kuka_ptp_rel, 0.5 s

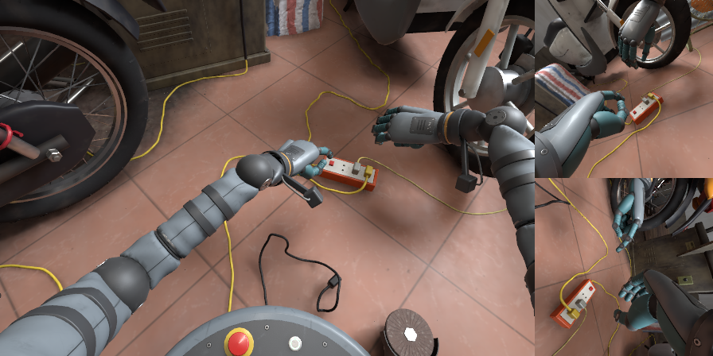R joints 36 40 -18 64 -96 62 81, 569 -288 246, 52 -4 -85, 23 97 9, 24, tips 15 27 124, 21 67 126, 4 66 125, -12 67 122, -28 69 109. L joints 34 7 -51 80 24 -43 15, 503 -103 207, 16 -26 -95, -77 57 -28, 0, tips 33 -78 94, 29 -110 121, 5 -40 64, -10 -38 59, -22 -38 55. Torso joints 125. Camera 124 -2 755, 56 0 -83, -1 -100 0

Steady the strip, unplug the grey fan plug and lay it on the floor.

R: PTP_REL {A1 3.41, A2 -5.28, A3 -0.66, A4 -7.21, A5 -1.55, A6 -5.49, A7 2.93}
R: GRIP(24.4)
